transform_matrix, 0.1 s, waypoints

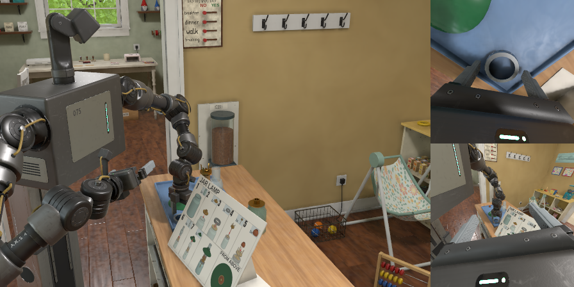R 315 -86 1241, -11 99 -7, 94 13 31, 110. L 222 420 814, 0 0 -100, 92 -40 0, 89. Camera 909 -1031 1712, -33 88 -34, 94 34 -1
right matrix: -0.317 0.942 -0.113 0.315 0.031 0.129 0.991 -0.086 0.948 0.311 -0.070 1.241; gripper: 0.110
left matrix: 0.398 0.917 -0.001 0.222 0.917 -0.398 0.001 0.420 0.001 -0.001 -1.000 0.814; gripper: 0.089

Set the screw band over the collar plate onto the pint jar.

right matrix: -0.317 0.942 -0.113 0.314 0.031 0.129 0.991 -0.087 0.948 0.311 -0.070 1.241
left matrix: 0.398 0.918 -0.003 0.222 0.917 -0.398 -0.008 0.420 -0.009 0.001 -1.000 0.802
